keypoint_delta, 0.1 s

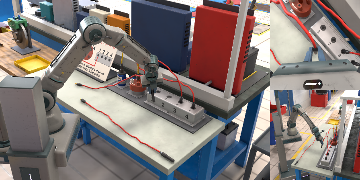R 106 833 1457, 8 91 40, 98 -15 14, 17. Base. Camera 983, 1 49 87, 100 -1 0

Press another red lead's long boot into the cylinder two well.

R545502489510468552478476542 B500500500
